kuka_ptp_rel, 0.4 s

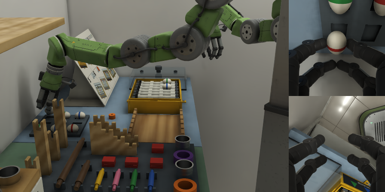R joints 20 -25 93 47 116 152 -70, 450 -331 988, 0 0 -100, -97 24 0, 34, tips 18 -25 147, 18 25 147, -18 25 147, -18 -25 146. L joints 22 24 40 32 21 -93 -40, 647 455 892, 24 22 -95, -69 73 -1, 25, tips 19 20 146, 18 -21 146, -18 -8 142, -18 7 142. Torso joints 744. Base. Camera -457 1001 1363, 67 -65 -34, -70 -71 -2

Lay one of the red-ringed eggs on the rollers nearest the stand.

R: PTP_REL {A1 -0.05, A2 0.08, A3 -0.03, A4 -0.06, A5 -0.02, A6 0.01, A7 0.03}
R: GRIP(34.2)
L: PTP_REL {A1 -5.86, A2 -19.09, A3 18.63, A4 10.38, A5 4.84, A6 -14.51, A7 10.45}
L: GRIP(10.1)
L: SET_thumb({thumb_x 0.0, thumb_y 3.3, thumb_z 1.3})
L: SET_index({index_x 0.0, index_y -5.3, index_z 1.8})
L: SET_middle({middle_x 0.0, middle_y -4.4, middle_z 2.4})
L: SET_ring({ring_x 0.0, ring_y 4.8, ring_z 1.7})
